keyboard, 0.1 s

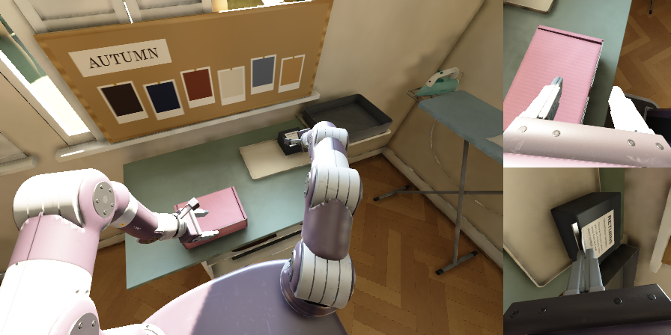R 235 735 750, -3 73 68, -25 -67 70, 0. L -147 697 313, 52 76 39, 48 12 -87, 71. Base. Head -22 51. Camera 1641, 0 78 63, 100 0 0

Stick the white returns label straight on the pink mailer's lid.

R> x1
